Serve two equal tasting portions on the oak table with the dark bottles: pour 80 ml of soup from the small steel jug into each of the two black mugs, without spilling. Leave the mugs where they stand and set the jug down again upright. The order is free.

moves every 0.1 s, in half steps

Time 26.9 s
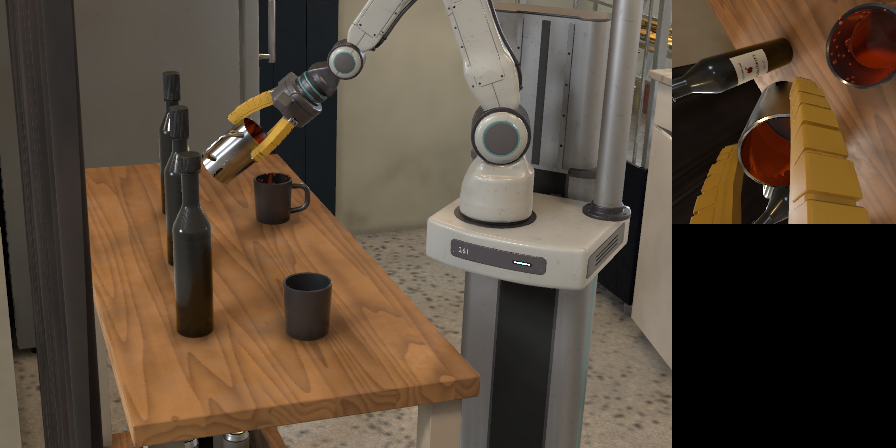C521 R465648755426566509566575492076e554558743

R519482412500478502500
R522484408500478502500
R522486404500476502500
R521486400500474502500
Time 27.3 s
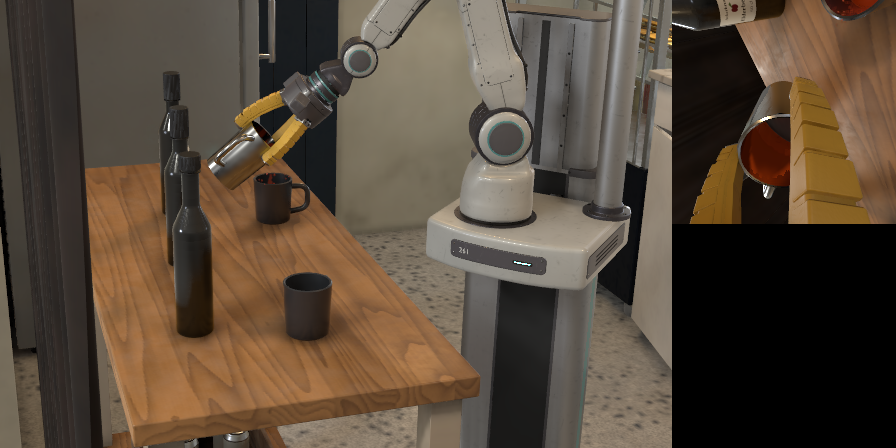C521 R470645736425566497566575503076e560556739

R522488396500474500500
R522490394500472500500
R522492390500472500500
R520492390498472500500
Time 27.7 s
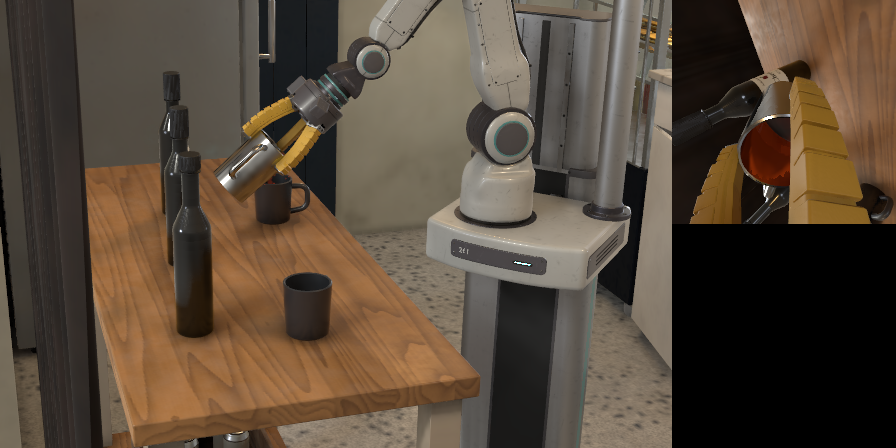C521 R475643715427566483564575517076e564555736

R519492388498472502500
R521496388498472502500
R518498390500472500500
R516498389500474500500
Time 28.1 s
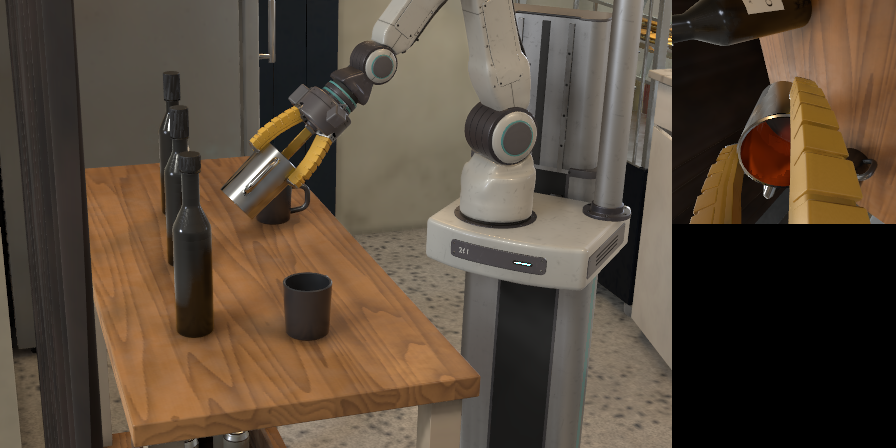C521 R479642692432566468560575529076e563556732

R516500391498476502500
R516504393498478502500
R514504395498478502500
R511506399498480502500
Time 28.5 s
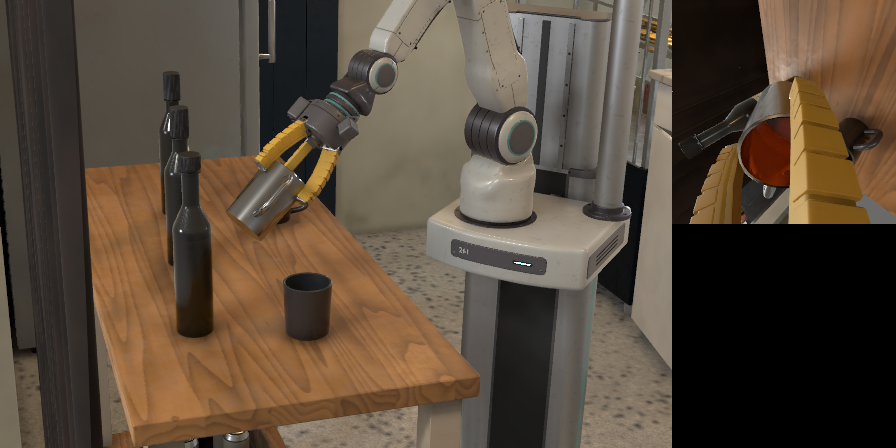C521 R482643670439566457554575538076e559558725

R510510402498482502500
R508512408498484502500
R505514414498486502500
R504518420498486502500
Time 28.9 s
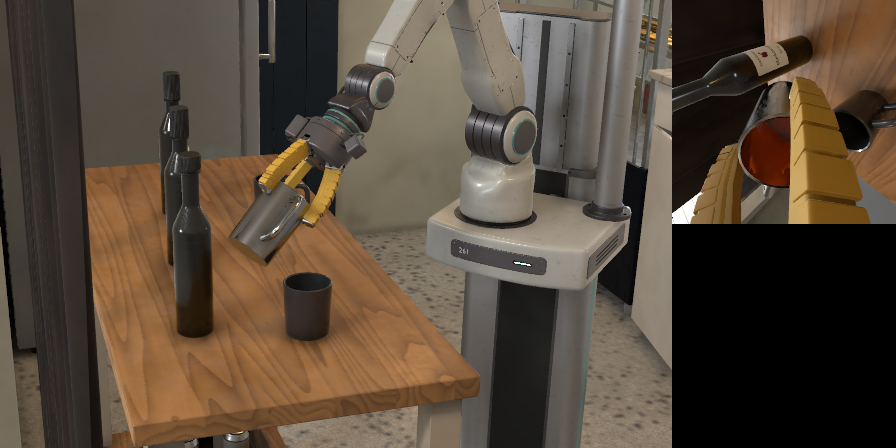C521 R483646651444565449549576544076e554562716

R504522430500488502500
R505526440500490502500
R505530450498492502500
R508532461498494502500
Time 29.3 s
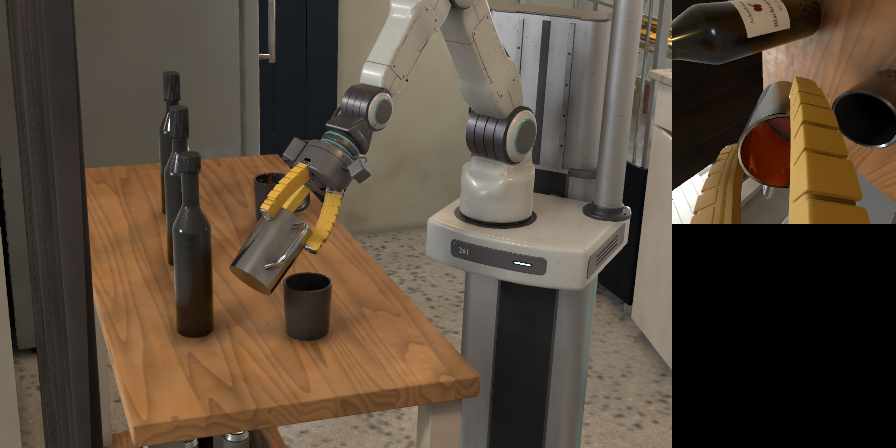C521 R484652638448565445544576547076e549567707

R510530473500494502500
R511526483
R507514493
R504504499
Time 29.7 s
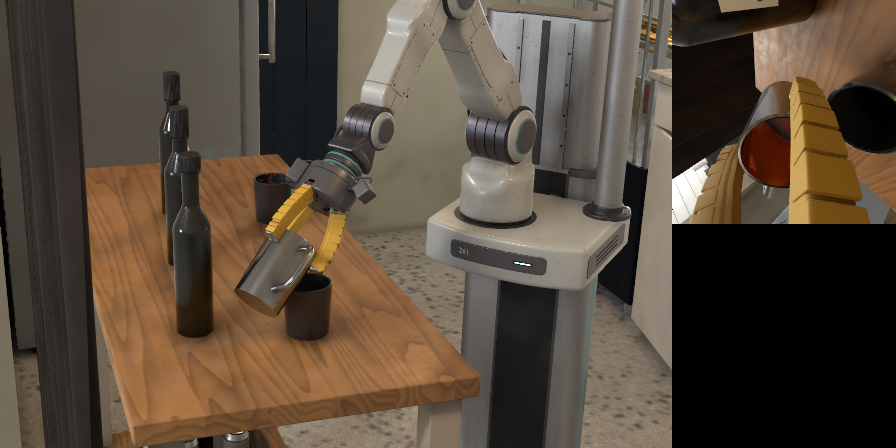C521 R486657634449565443543576549076e547570703

hold
hold
hold
R500498502498500500500
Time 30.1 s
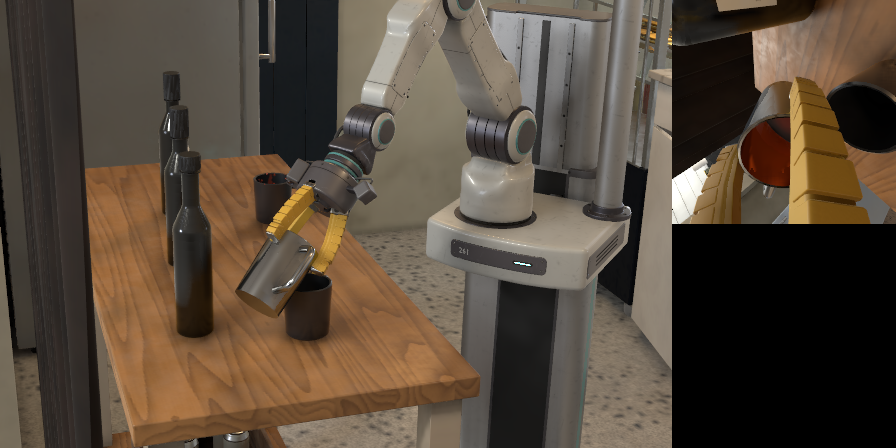C521 R486657634449565443543576549076e547570703

hold
hold
hold
hold
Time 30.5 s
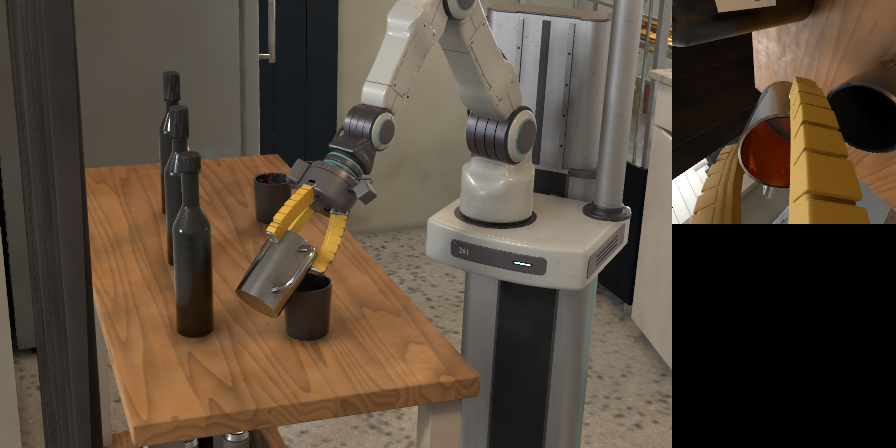C521 R486657634449565443543576548076e547570703

hold
hold
hold
hold
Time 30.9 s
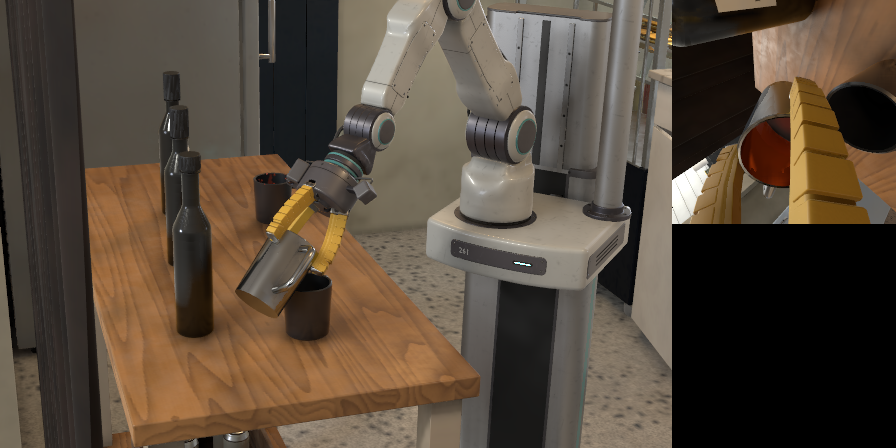C521 R486657634449565443543576548076e547570703

R500500500495500503500
R500502502491500509500
R501504504486500512500
R503502505484500514500
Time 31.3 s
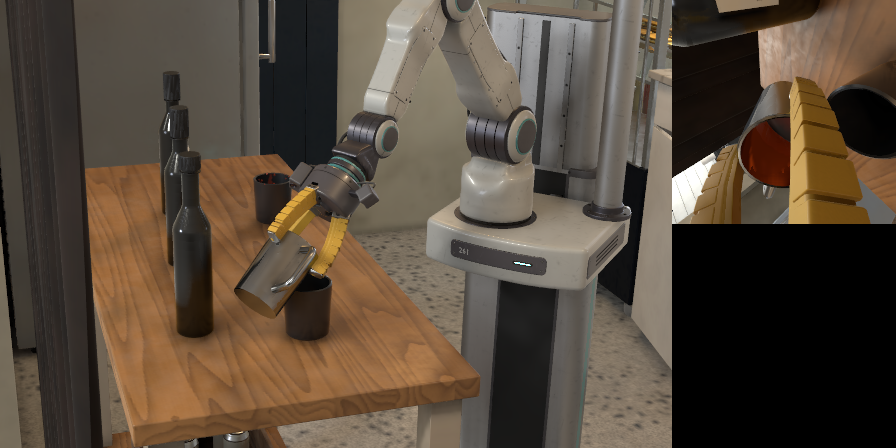C521 R486658634446558439539581544076e546571702

R503502505482500515500
R503502505482500515500
R503502505484500514500
R502500502488500512500
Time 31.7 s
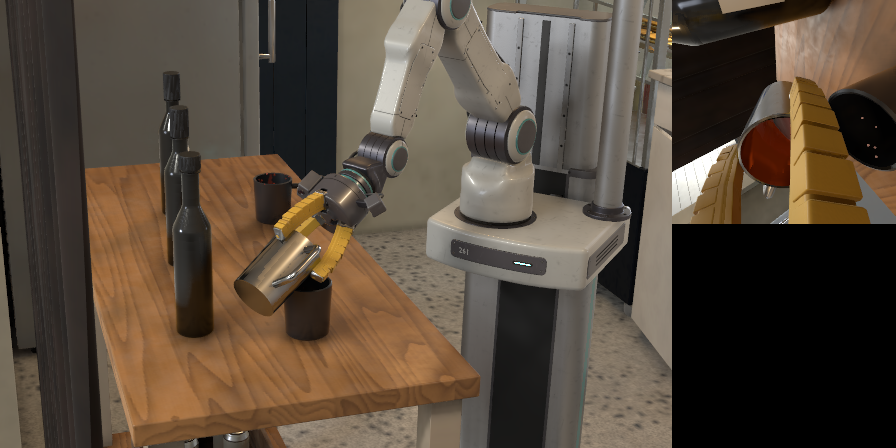C521 R487659635440544433530590533076e544573699

R502500502491500509500
hold
R500498502495500503500
hold
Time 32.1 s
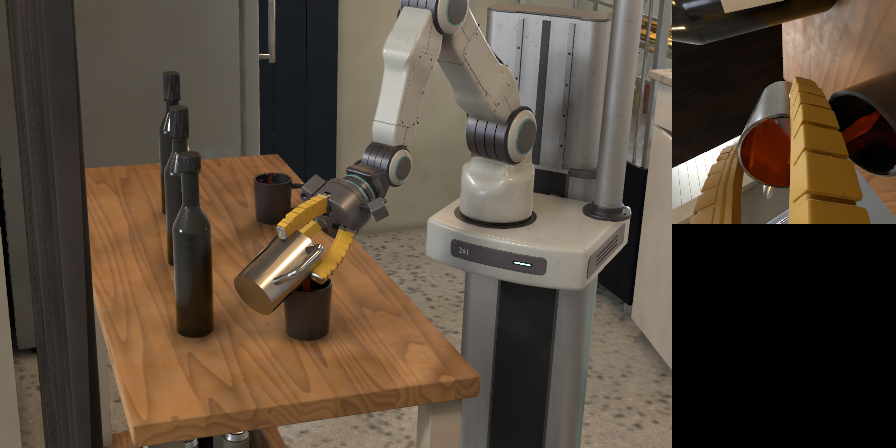C521 R487659635439539431526592529076e543575698

R500498502497500504500
R500498502495500503500
R502500502495500503500
hold
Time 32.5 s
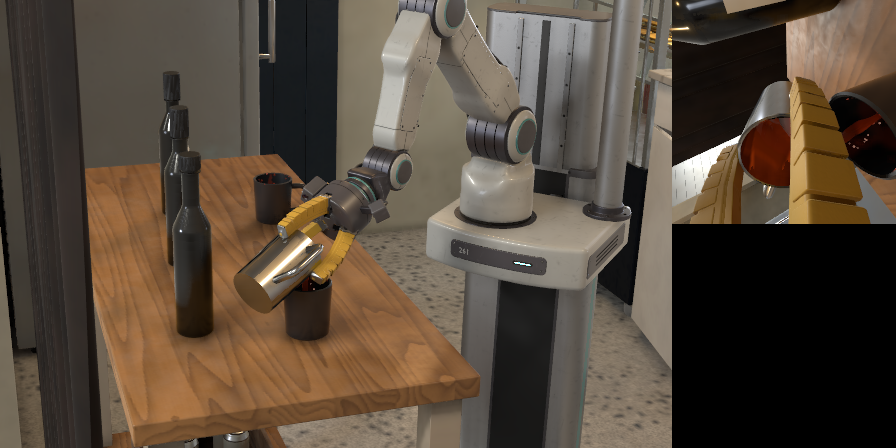C521 R487659635438536430524593527076e542576697

R500498500495500503500
R500498502
R500500502495500503500
hold
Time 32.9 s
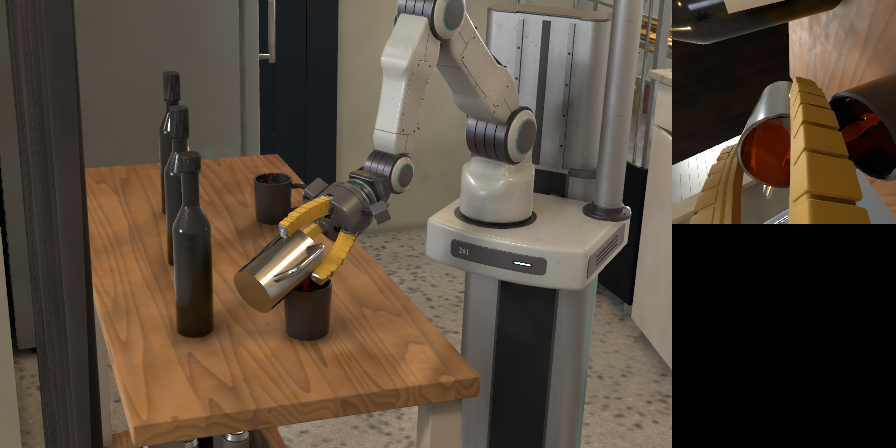C521 R487659635437533429522594525076e541577696

R500500502497500504500
R502498502495500503500
R502498502495500503500
R500500500495500503500
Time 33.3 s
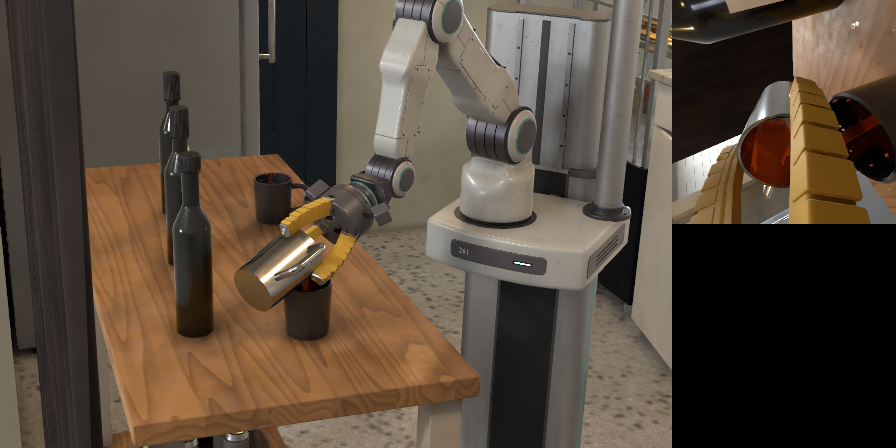C521 R488659635437530429520595523076e541578696

R500500502
R502500502497500504500
R502498502495500503500
R500498502495500503500
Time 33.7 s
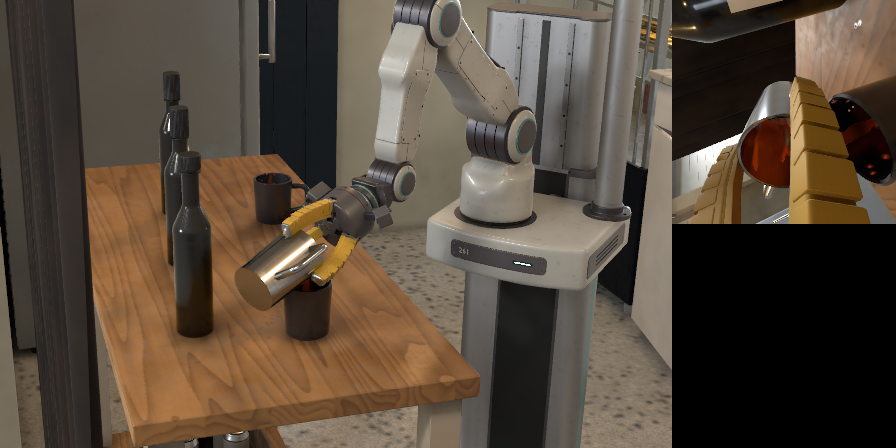C521 R488659636436527428518596521076e540579695

R500498500
hold
R500498500500500498500
R498498500505500495500
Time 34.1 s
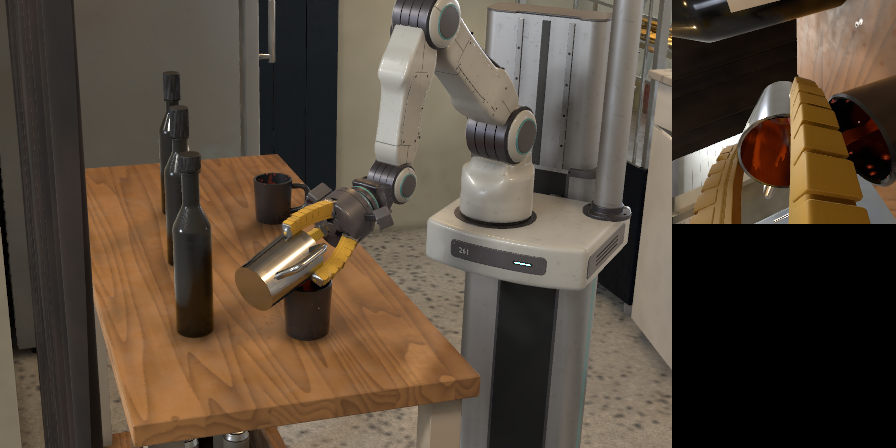C521 R488659636436527428518596520076e540580694

R496496497511500492500
R494496497516500486500
R494494497519500483500
R496494497519500483500
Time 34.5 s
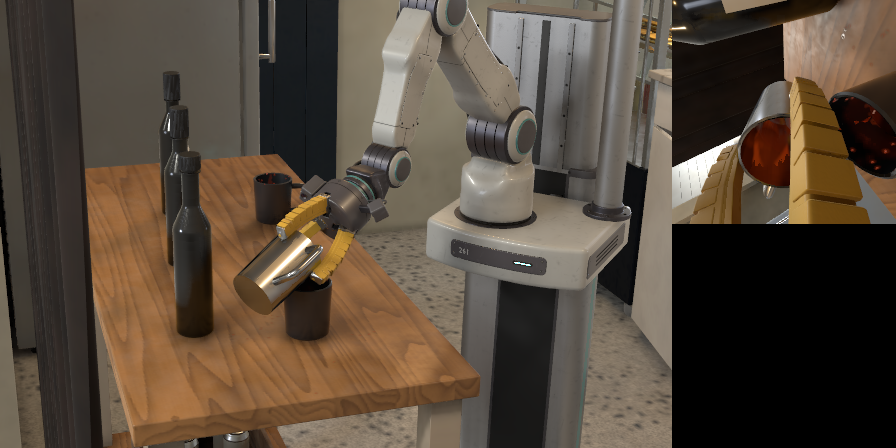C521 R487659635439541432527591531076e543574698

R496494497516500484500
R498494498514500486500
R498496498509500491500
R498496498505500495500
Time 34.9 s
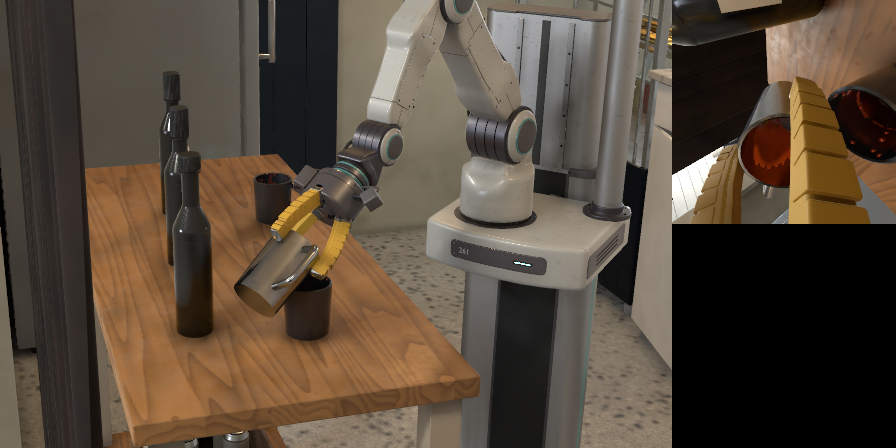C521 R486658634444554437536584541076e546571702

hold
hold
hold
hold
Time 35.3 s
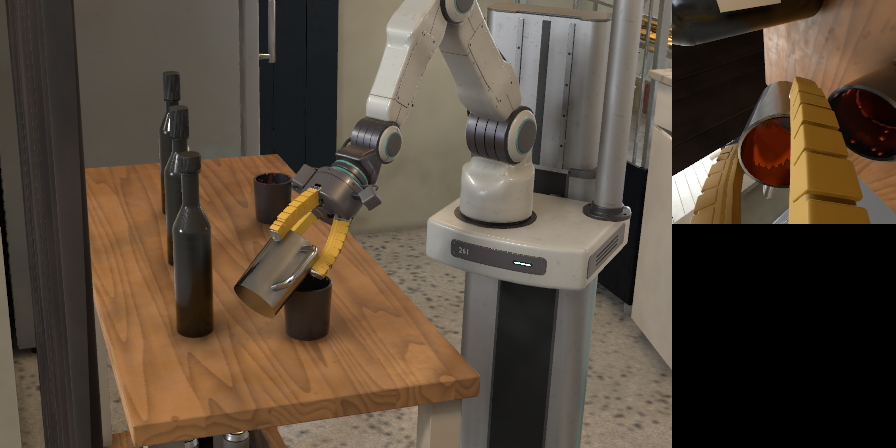C521 R486658634445556438537583542076e546571702

hold
R499500504
hold
hold
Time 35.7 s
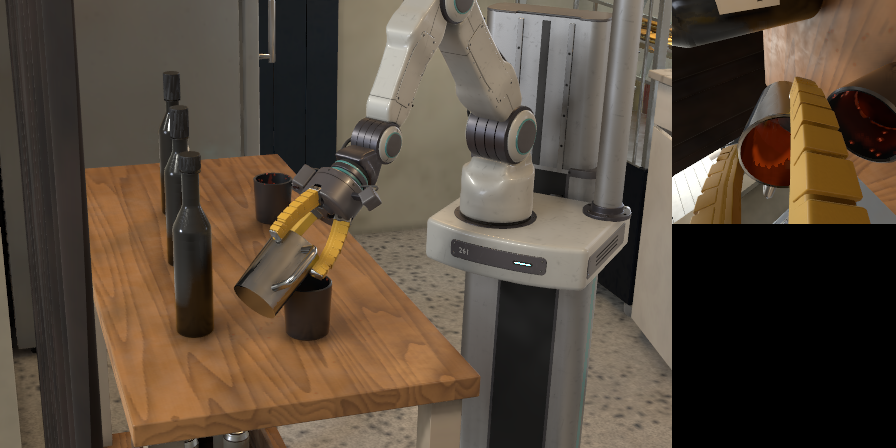C521 R486658634445556438537583542076e546571702

hold
hold
hold
hold
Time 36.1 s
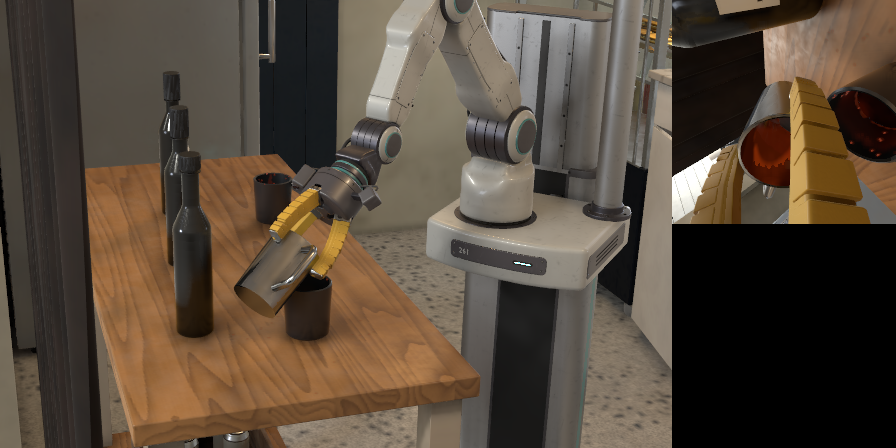C521 R486658634445556438537583542076e546571702

hold
hold
hold
R499492494504496503500
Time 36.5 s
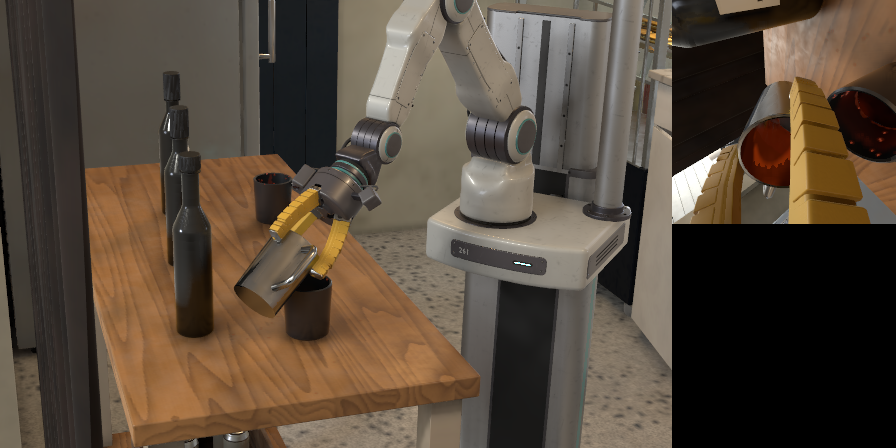C521 R486658634445556438537583542076e546571702

R498486486508492503500
R499482480512490502500
R503482478516488502500
R507484477520484501500
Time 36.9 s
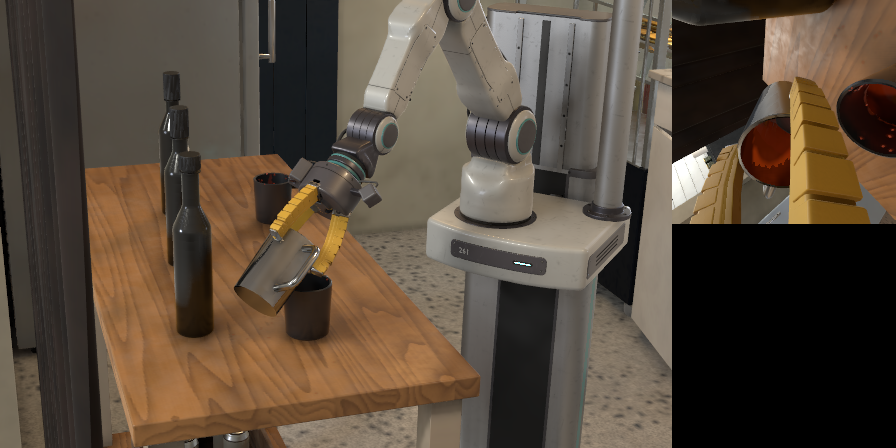C521 R486656631448560439533580550076e547570702

R513488478522482501500
R517490480526480500500
R521492483529478498500
R525496483531476498500
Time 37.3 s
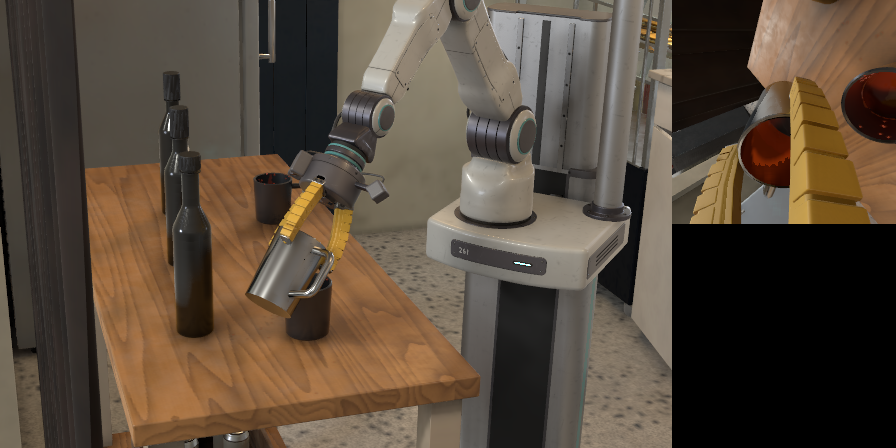C521 R490653626457573446524566571076e549570701

R526500486531474496500
R528500486531472496500
R530502488533470495500
R532506491533470493500
